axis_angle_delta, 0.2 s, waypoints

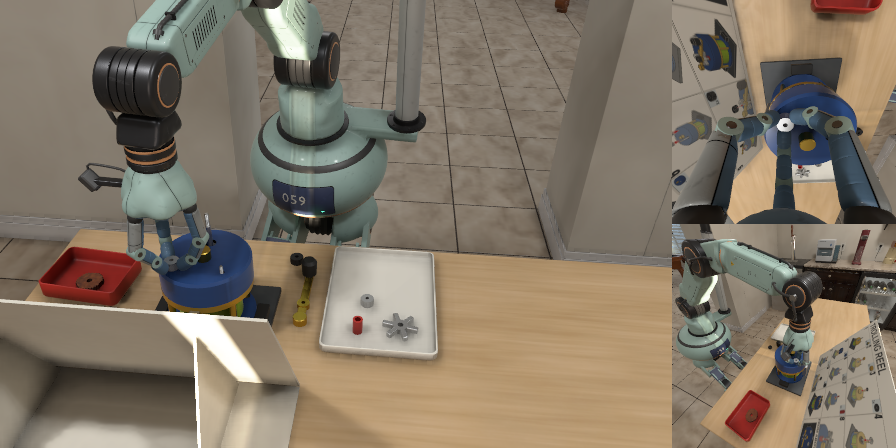R 599 -25 146, 0 -1 -100, -89 45 0, 15, tips 0 -14 146, 15 8 146, -14 8 146. Base. Camera 1197 334 661, -80 -18 -57, -22 98 0

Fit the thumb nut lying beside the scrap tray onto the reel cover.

position: -0.2 0.0 0.0; rotation: 0.00 0.00 -1.00 26.0; gripper: 0.0; thumb: 0.0 0.9 -0.4; index: -1.4 -0.5 -0.7; middle: 1.3 -0.6 -0.7
